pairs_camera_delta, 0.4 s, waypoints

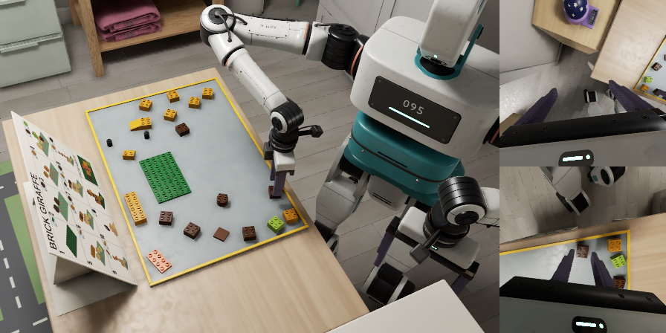R 71 48 1442, -7 63 77, 11 77 -62, 42. L 314 216 1025, -6 63 77, -81 -48 33, 128. Base. Camera 1193, 6 -63 -77

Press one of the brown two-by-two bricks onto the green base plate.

R: position x=+1 y=+3 z=+6 rotation rx=+0.0 ry=-0.1 rz=-0.2 | L: position x=+0 y=+0 z=+0 | base forward=+0 left=+0 turn_left=+0.0
